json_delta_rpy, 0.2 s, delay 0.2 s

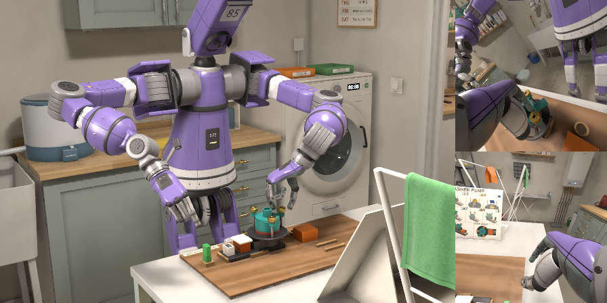R 477 -298 165, 13 45 -88, 96 -27 0, 20, tips 15 23 125, 15 71 126, 7 43 74, -10 41 65. L 439 -4 129, 1 2 -100, 60 80 2, 17, tips 15 -24 124, 15 -70 125, 6 -43 73, -10 -41 65. Base. Camera 1665 -889 665, -84 49 -24, 51 86 -3

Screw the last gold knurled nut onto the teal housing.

{"left": {"position": {"x": -0.1, "y": 0.6, "z": -0.5}, "rotation": {"roll": 0.2, "pitch": 0.1, "yaw": 17.8}, "middle": {"middle_x": 0.4, "middle_y": 0.1, "middle_z": 1.1}}}
